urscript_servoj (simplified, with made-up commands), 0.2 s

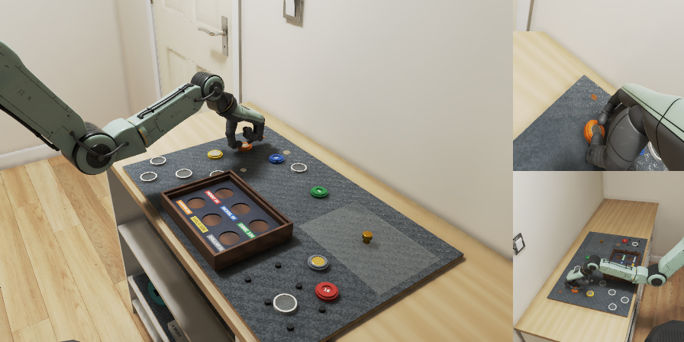R joints 0 26 81 -6 -68 8, 762 5 23, 4 -1 -100, 99 -14 4, 8, tips 22 36 129, 24 74 131, 8 53 79, -13 51 71. Torso joints 620. Base. Camera -34 -903 674, 58 62 -52, 74 -67 1
servoj([-0.0061, 0.4477, 1.4172, -0.0976, -1.1817, 0.1474])
rq_move(236)
set_thumb([0.022, 0.036, 0.129])
set_index([0.024, 0.074, 0.131])
set_middle([0.008, 0.053, 0.079])
set_ring([-0.013, 0.051, 0.071])
set_torso([0.620])
set_base([0.000, 0.000, 0.0000])

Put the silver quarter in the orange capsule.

rq_move(229)
set_thumb([0.022, 0.033, 0.129])
set_index([0.023, 0.077, 0.131])
set_base([0.000, 0.000, -0.0001])
